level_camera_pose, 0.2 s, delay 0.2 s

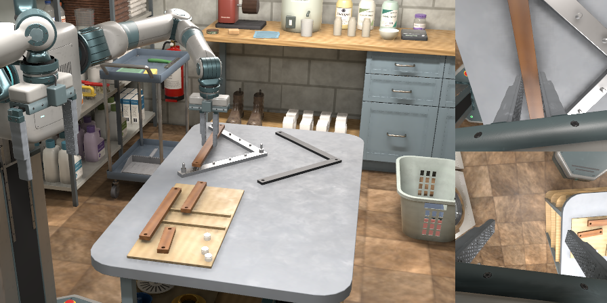R -348 491 1136, 0 100 0, 43 0 90, 128. L -55 781 1975, 0 100 0, 98 0 -20, 27. Base. Camera 815, 0 38 92, 100 -1 0
R413623534500600500543500590128 L486695744500600500598500480027 B500500500

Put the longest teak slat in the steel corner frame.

L486697744500600500598500480000
